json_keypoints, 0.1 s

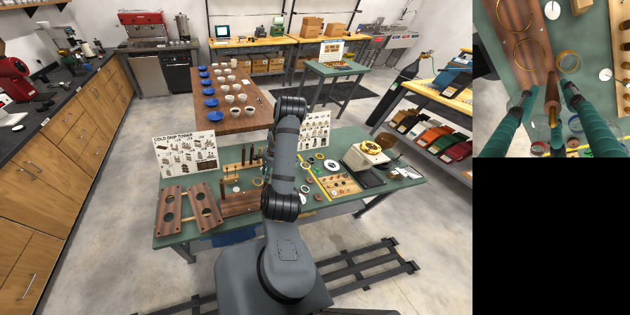R 524 -162 178, 0 0 -100, 90 44 0, 47. Base. Camera 17 151 947, 66 -16 -73, -23 -97 0
{"arm": {"points": [523.8, -161.5, 298.3, 493.7, -177.0, 178.3, 554.2, -147.2, 178.3]}, "base": [0.0, 0.0, 0.000]}

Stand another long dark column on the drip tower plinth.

{"arm": {"points": [524.0, -162.2, 298.3, 490.3, -179.5, 178.3, 558.3, -145.9, 178.3]}, "base": [0.0, -0.1, 0.000]}
